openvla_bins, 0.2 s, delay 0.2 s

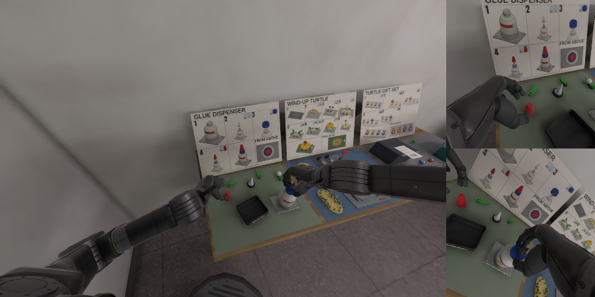R 250 146 541, 2 74 67, -26 -64 72, 30, tips 13 25 124, 24 70 125, 6 70 124, -10 43 56, -22 42 51. L -5 167 584, 56 48 68, 31 64 -71, 39, tips 15 -20 124, 24 -74 126, 6 -73 125, -10 -41 66, -22 -39 60. Base. Camera 582, -1 -74 -67

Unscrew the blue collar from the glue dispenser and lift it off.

128 128 128 127 128 127 90 127 125 128 128 130 128 128 130 128 128 128 128 128 128 128 128 128 128 128 128 128 104 128 128 128 128 128 128 128 128 128 128 128 128 128 128 128 128 128 128
